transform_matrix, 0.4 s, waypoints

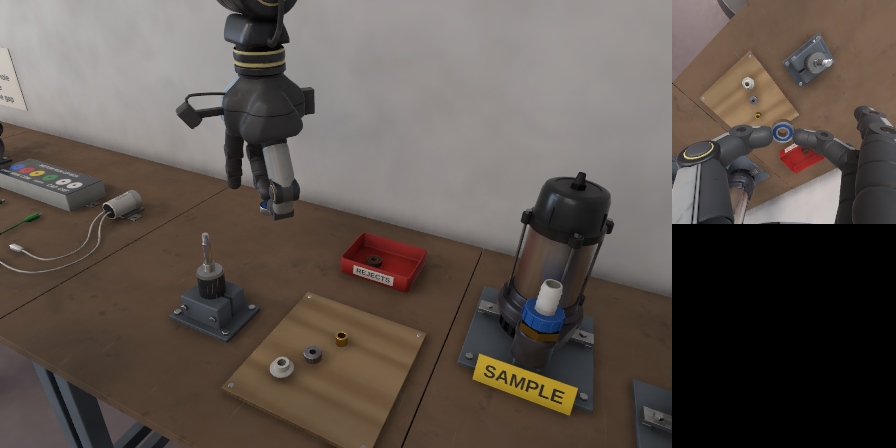R 522 -210 988, 3 -1 -100, 60 80 1, 23, tips 0 -26 159, 30 100 174, 0 21 160, -30 95 176. Camera 83 -557 1274, 76 42 -50, 50 -87 3
matrix: -0.802 0.596 0.035 0.522 0.597 0.803 -0.008 -0.210 -0.032 0.015 -0.999 0.988; gripper: 0.023; thumb: 0.000 -0.026 0.159; index: 0.030 0.100 0.174; middle: 0.000 0.021 0.160; ring: -0.030 0.095 0.176

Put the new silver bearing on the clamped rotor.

matrix: -0.795 0.607 0.006 0.499 0.607 0.795 0.015 -0.122 0.004 0.016 -1.000 0.992; gripper: 0.009; thumb: 0.000 -0.019 0.155; index: 0.030 0.095 0.176; middle: 0.000 0.010 0.155
